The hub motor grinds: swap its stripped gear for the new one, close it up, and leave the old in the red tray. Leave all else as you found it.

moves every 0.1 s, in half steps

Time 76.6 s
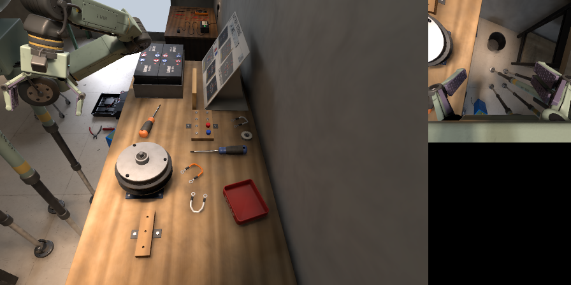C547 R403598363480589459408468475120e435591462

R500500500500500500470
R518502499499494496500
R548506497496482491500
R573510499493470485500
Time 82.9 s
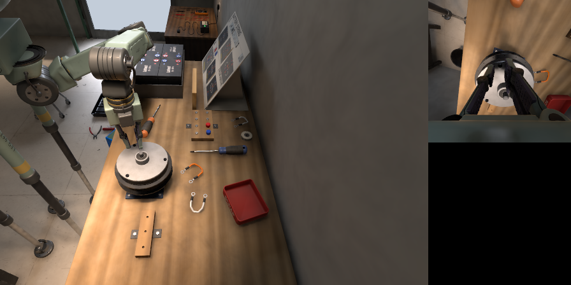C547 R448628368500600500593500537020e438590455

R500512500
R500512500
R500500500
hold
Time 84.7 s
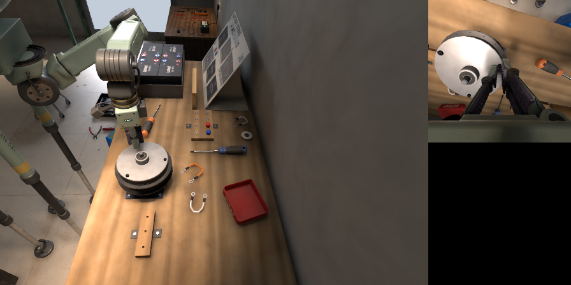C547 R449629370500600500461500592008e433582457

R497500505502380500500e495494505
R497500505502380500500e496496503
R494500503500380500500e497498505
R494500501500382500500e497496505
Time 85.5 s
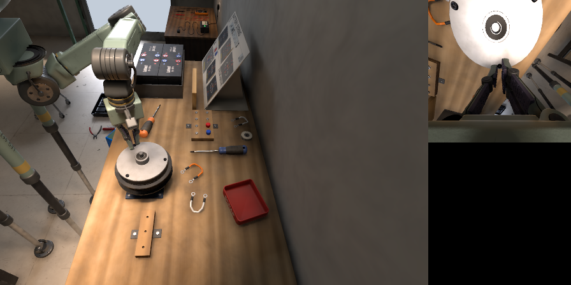C547 R447629370500600500418500442008e432580459

R497500494500378500500e505506495
R497500494500382500500e501498496
R499500494500378500500e505502493
R499500494500378500500e509508492
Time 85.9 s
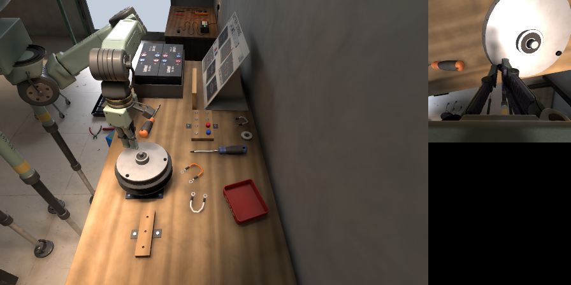C547 R447629369500600500494500400008e433581458

R501500494500378500500e505502493
R503500493500380500500e505504493
R503500495500380500500e503500493
R505500495500380500500e499494494
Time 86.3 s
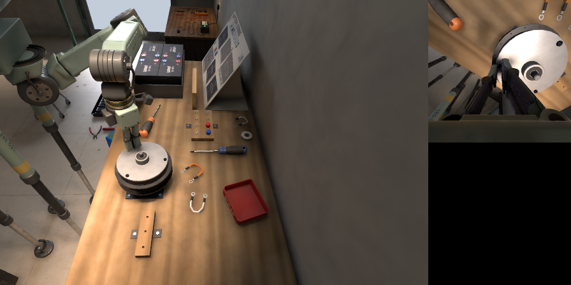C547 R447629368499600500574500433008e434582457

R506500497502378500500
R506500497502388500500e479458496
R504500499500428498500
R502500500500474498500
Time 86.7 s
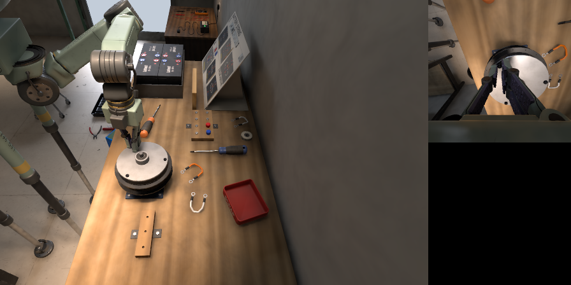C547 R448629368500600500600500491008e431575456

hold
hold
R498500500500550500510
R496500501500600500506
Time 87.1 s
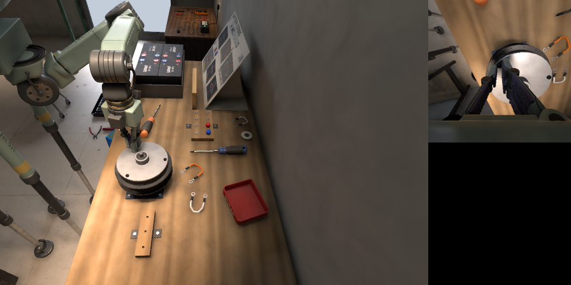C547 R448629368500600500594500467011e431577456

R494502503500618500500e529556501
R495502505500620500500
R495500505500622500500
R497500507500620500500e514532498
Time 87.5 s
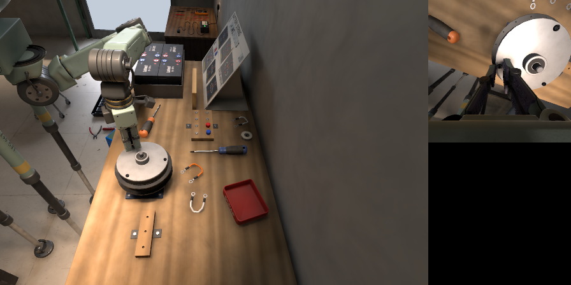C547 R447629369500600500534500406014e437588456

R499500506500622500500e506516499
R501500506500620500500e497498505
R501500506500622500500e496496503
R503500506500622500500e498500502
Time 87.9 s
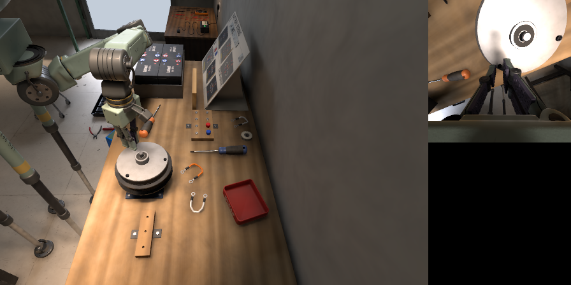C547 R447629370500600500448500414014e437590457

R505500505500622500500e497498505
R505500503500622500500e501506504
R505500503500622500500e500500500
R506500501500620500500e500500500
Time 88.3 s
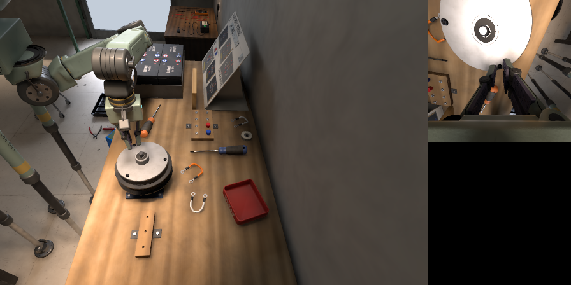C547 R448629371500600500401500487014e437590457

R506500501500622500500e500500500
R506500499500620500500e500498498
R506500497500622500500e503502495
R505500495500622500500e501496496
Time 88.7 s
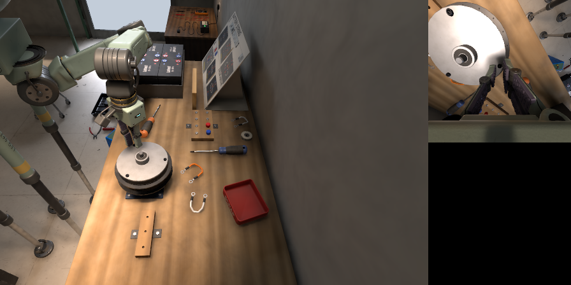C547 R449629370500600500428500570014e437590457

R505502493500620500500e503500493
R503500493500620500500e501496494
R501500494500622500500e505506493
R499500494500618500500e503502495
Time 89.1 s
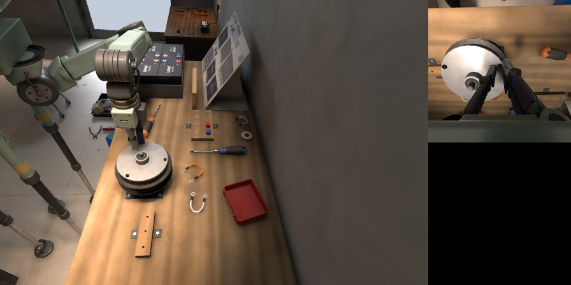C547 R450629369500600500509500600014e438590456

R499500494500622500500e501498496
R497500494500620500500e501496496
R495500495500620500500
R495500497500614500500
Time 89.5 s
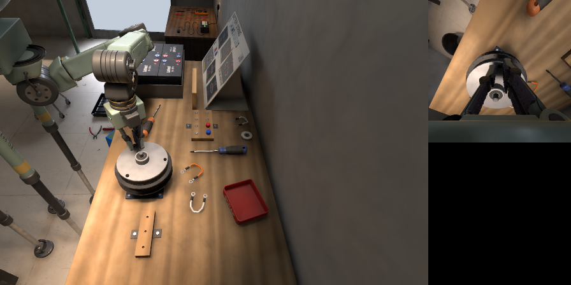C547 R449629368500600500583500556014e439591454

R498502498500572500500
R498500500500526500500
R500500500
hold
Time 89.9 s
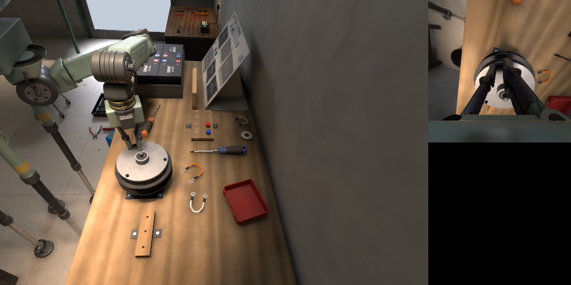C547 R449629368500600500593500537014e440595453

hold
hold
R502500502500450500493
R503500504500400500500
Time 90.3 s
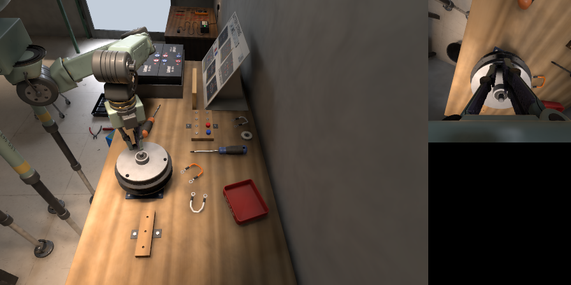C547 R449629368500600500581500559010e440594454

R503500506500382500500e474448515
R503500506500380500500
R503500506500378500500
R501500506500378500497e483470507
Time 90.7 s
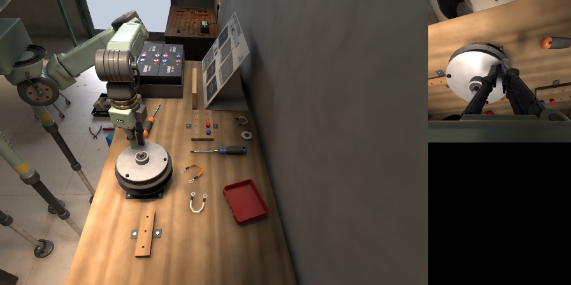C547 R450629369500600500506500600008e434583457

R499500506500380500500e491486506
R499498506500378500500e497500505
R497498505502380500500e498500502
R497500505500380500500e494494503
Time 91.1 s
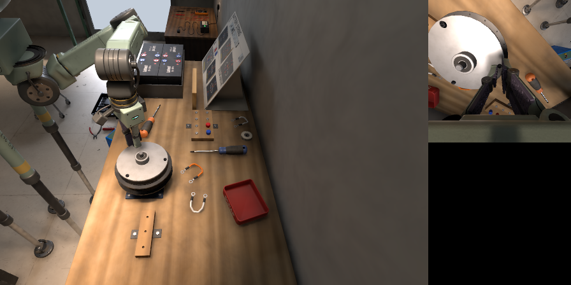C547 R449629370500600500426500567008e433582458

R494500503500378500500e497498505
R494500501500378500500e494492503
R494500499500378500500e498496500
R494500499500378500500e502504500
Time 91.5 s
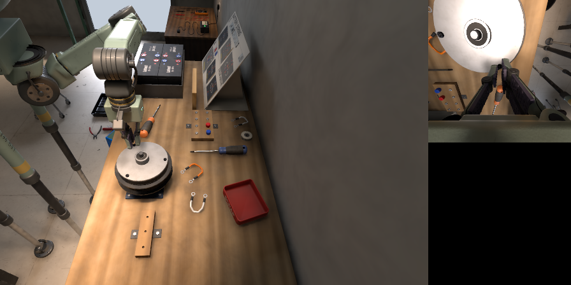C547 R448629371500600500401500483008e432581459

R495500497500378500500e500496498
R495500497500380500500e500496498
R497500494500380500500e501500496
R497500494500380500500e501500496
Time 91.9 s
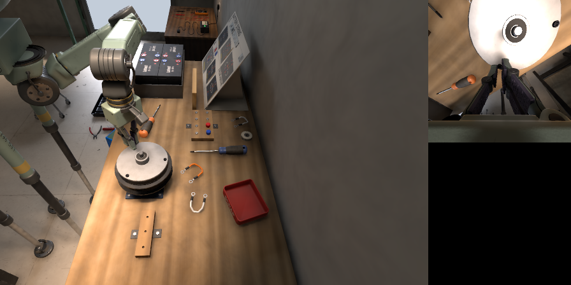C547 R447629370500600500450500413008e432581458

R499500494500378500500e505504495
R499500494500378500500e507508495
R501500494500378500500e503500493
R503500493500378500500e503500493
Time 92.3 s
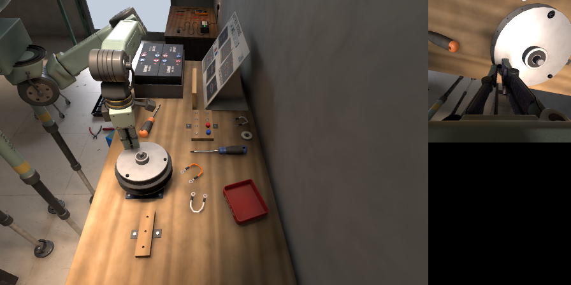C547 R447629368499600500537500407008e433581457

R503500495500380500500e507508495
R505500495500380500500e501496496
R506500497500378500500
R506500497502386498500e483466497
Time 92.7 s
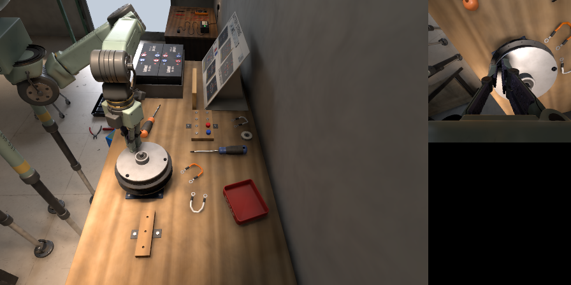C547 R448629368500600500595500470008e432578456

R504500499502428500500
R502500500500474500500
hold
hold
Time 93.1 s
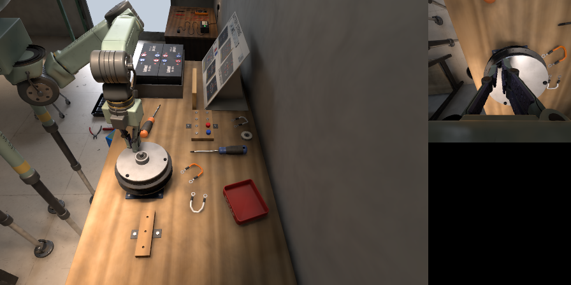C547 R448629367500600500600500491008e431576456

R498500500500550500506e514528501
R494500501500600500500
R494500503500618500500
R495500505500622500500e526556497
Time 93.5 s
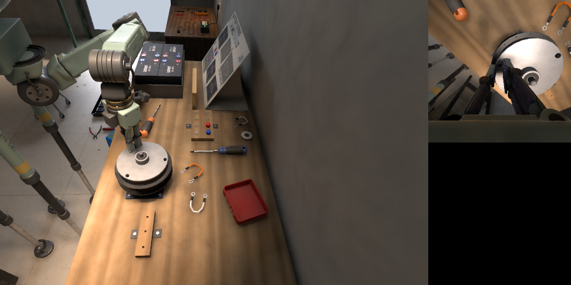C547 R447629368500600500571500430014e435584456

R497500505500622500500
R497502505500620500500e508522501
R499500506500618500500e493492507
R499498508500618500500e497498505
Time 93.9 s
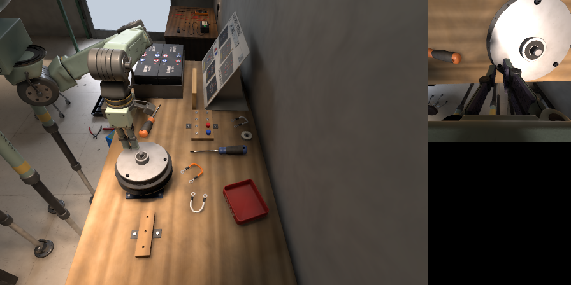C547 R447629369500600500490500400014e437589456

R501500506500622500500e497498505
R503502506500622500500e499502504
R505500505500622500500e498500502
R505500503500618500500e498498502
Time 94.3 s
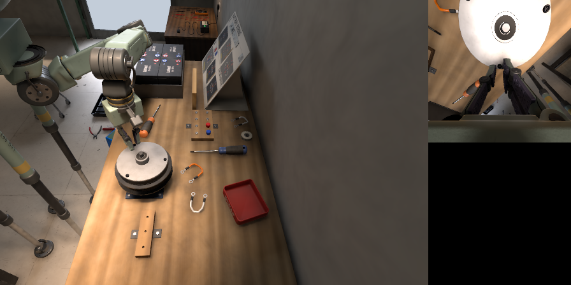C547 R447629370500600500416500445014e437590457

R507500503500622500500e502504500
R506500501500622500500e500498498
R506500499500622500500e502502498
R506500499500622500500e500498498
